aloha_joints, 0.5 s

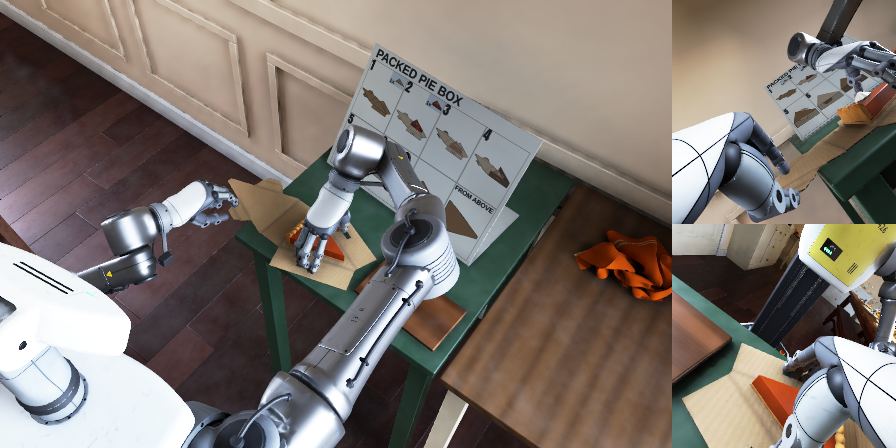R joints 87 33 -101 55 -43 96 44, 608 -94 14, -2 1 -100, -97 24 2, 104, tips 9 -11 133, 25 112 135, 6 112 136, -11 113 131. L joints 12 38 -34 128 -2 -44 42, 599 146 24, 58 -27 -77, -69 33 -64, 10, tips 15 -32 134, 17 -69 135, 7 -47 80, -11 -44 71. Torso joints 591. Camera -55 -399 1060, 55 24 -80, 42 -91 1
[0.216, 0.670, -0.592, 2.240, -0.036, -0.760, 0.725, 0.10, 0.015, -0.032, 0.134, 0.017, -0.069, 0.135, 0.007, -0.047, 0.080, -0.011, -0.044, 0.071, 1.526, 0.581, -1.761, 0.955, -0.751, 1.668, 0.772, 1.00, 0.009, -0.011, 0.133, 0.025, 0.112, 0.135, 0.006, 0.112, 0.136, -0.011, 0.113, 0.131, 0.591]

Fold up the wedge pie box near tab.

[0.208, 0.649, -0.598, 2.186, -0.044, -0.707, 0.711, 0.10, 0.016, -0.032, 0.134, 0.017, -0.070, 0.136, 0.007, -0.047, 0.080, -0.011, -0.043, 0.071, 1.524, 0.580, -1.763, 0.958, -0.756, 1.663, 0.773, 1.00, 0.009, -0.008, 0.134, 0.025, 0.113, 0.135, 0.007, 0.116, 0.135, -0.011, 0.112, 0.131, 0.590]
